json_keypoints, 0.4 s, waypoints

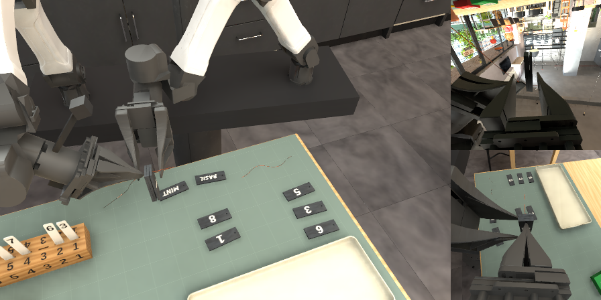R 440 -116 195, 8 79 -61, 99 -12 -2, 0. L 415 -99 163, 100 -3 2, 3 100 1, 37. Camera 812 -21 666, -65 10 -76, 15 99 0
{"right": {"points": [430.0, -210.8, 268.1, 429.8, -114.8, 195.4, 449.6, -117.1, 195.0]}, "left": {"points": [295.4, -95.5, 161.2, 416.3, -70.8, 163.4, 414.5, -127.7, 162.9]}}

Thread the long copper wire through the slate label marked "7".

{"right": {"points": [430.1, -210.9, 268.1, 429.8, -114.9, 195.4, 449.7, -117.2, 195.1]}, "left": {"points": [308.6, -96.0, 161.5, 429.2, -70.1, 163.6, 428.0, -127.0, 163.0]}}
